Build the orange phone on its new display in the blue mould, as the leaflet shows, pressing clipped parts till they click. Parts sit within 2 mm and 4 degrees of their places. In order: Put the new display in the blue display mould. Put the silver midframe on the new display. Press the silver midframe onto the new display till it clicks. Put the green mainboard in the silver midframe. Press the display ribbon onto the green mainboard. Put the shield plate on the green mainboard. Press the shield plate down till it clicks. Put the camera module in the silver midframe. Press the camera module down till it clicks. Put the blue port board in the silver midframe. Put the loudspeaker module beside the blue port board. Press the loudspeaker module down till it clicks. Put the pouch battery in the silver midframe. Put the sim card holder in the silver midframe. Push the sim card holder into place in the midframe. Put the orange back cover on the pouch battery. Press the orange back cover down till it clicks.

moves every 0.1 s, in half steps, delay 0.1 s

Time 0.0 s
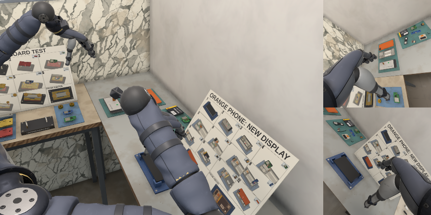C532 R505629402500600500569500572096t515488623i521606624m504606625r487607622l472604602e525613320 L423605502500600500431500428096t515512623i521394624m504394625r487393622l472396602e341603479

hold
B505500498
B516500492
B532500485
B545499478
L513506508 B554499474
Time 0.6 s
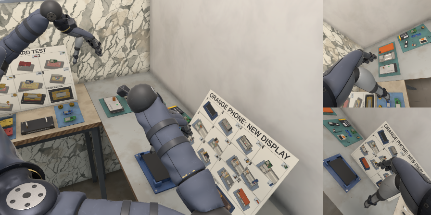C532 R515628406500600500572499569096t515488623i521606624m504606625r487607622l472604602e532613323 L437604509500600500428500430096t515512623i521394624m504394625r487393622l472396602e354603489

R507504503 B557499473
B555499475
B546499477
B534499484
L493498495 B518500492
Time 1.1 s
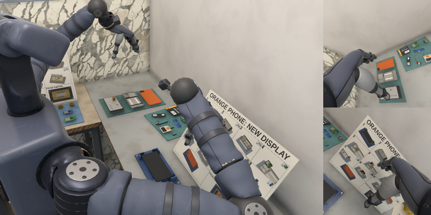C532 R539629413500600500578500563096t515488623i521606624m504606625r487607622l472604602e548613329 L471605523499600500422499437096t515512623i521394624m504394625r487393622l472396602e386603510

L490496495
hold
hold
hold
hold
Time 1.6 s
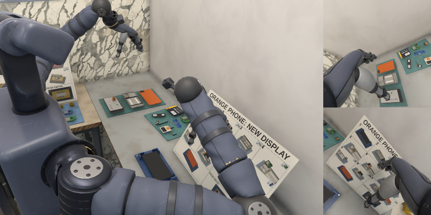C532 R539628413500600500578500563096t515488623i521606624m504606625r487607622l472604602e549613329 L471605523500600500422500437096t515512623i521394624m504394625r487393622l472396602e387603511

hold
R497498500
hold
hold
hold
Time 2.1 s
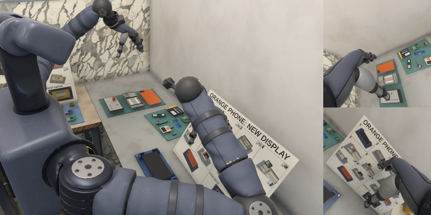C532 R540628414500600500578500563096t515488623i521606624m504606625r487607622l472604602e549613330 L471605523500600500422500437096t515512623i521394624m504394625r487393622l472396602e387603511

hold
Li501500500r500511501l500502501
Li502500500m501500500r500542494l502524507
Lm502500500r502564467l506554496
Li502500500r503553448l507562468
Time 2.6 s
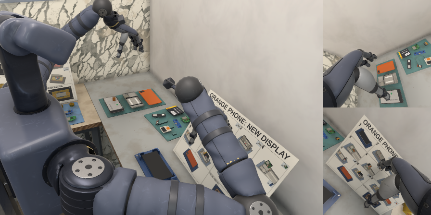C532 R540628414500600500578500563096t515488623i521606624m504606625r487607622l472604602e549613330 L471605523500600500422500437096t515512623i523395624m505394625r488435615l474421609e387603511

Lr502525453l504540454
Lr501504475l502513464
hold
Lt500499500i500501500m500501500r500500497l501499494
L495514504500502500500t500495501i500508501m500505500
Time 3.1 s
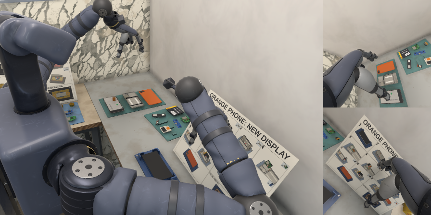C532 R540628414500600500578500563096t515488623i521606624m504606625r487607622l472604602e549613330 L471605523500600500422500437096t515512623i524395624m506394625r490460568l479461563e387603511

L485534510500504500500i500508501l500500497
L473558518500506500500t500492501i500507501m500505500
L466580524500508500500m500505500
L461594528500508500500t500498500i500501500m500501500
L459596530502510499500t500492501i500504500m500504500r500500499l501500499
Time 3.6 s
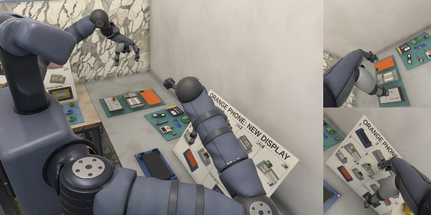C532 R540628414500600500578500563096t515488623i521606624m504606625r487607622l472604602e549613330 L464622528500600500419500442086t515503624i524404626m506401625r490460566l478461560e373609508

L459596530500510497500t500499500i500499500m500501500l501500500
L459596530499510498500i500499500m500503500
L461596528500508500500
L462594530502508499500t500502500
L462596530502510499500
